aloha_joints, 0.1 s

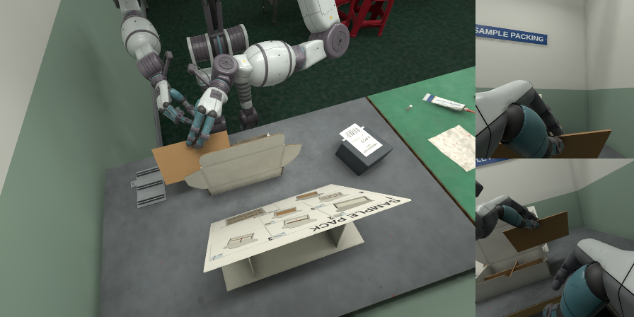R joints -46 15 5 136 29 -16 39, 296 -204 874, 48 60 -63, 85 -49 18, 15, tips 22 34 154, 23 82 155, 9 55 92. L joints 34 25 -74 120 -42 -55 105, 501 -200 992, 50 -65 -58, -79 -7 -61, 0, tips 21 -47 153, 29 -65 155, 5 -66 154. Torso joints 566. Base. Camera 888 -137 1489, -50 8 -86, 28 96 -8
[0.596, 0.433, -1.300, 2.098, -0.729, -0.954, 1.835, 0.00, 0.021, -0.047, 0.153, 0.029, -0.065, 0.155, 0.005, -0.066, 0.154, -0.804, 0.266, 0.094, 2.366, 0.500, -0.276, 0.675, 0.12, 0.022, 0.034, 0.154, 0.023, 0.082, 0.155, 0.009, 0.055, 0.092, 0.566, 0.000, 0.000, 0.000]

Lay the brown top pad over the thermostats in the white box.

[0.506, 0.546, -1.286, 2.078, -1.094, -0.834, 2.049, 0.00, 0.022, -0.059, 0.149, 0.029, -0.056, 0.151, 0.006, -0.062, 0.153, -0.804, 0.265, 0.094, 2.366, 0.499, -0.277, 0.674, 0.12, 0.022, 0.034, 0.154, 0.023, 0.082, 0.155, 0.009, 0.055, 0.092, 0.566, 0.000, 0.000, 0.000]
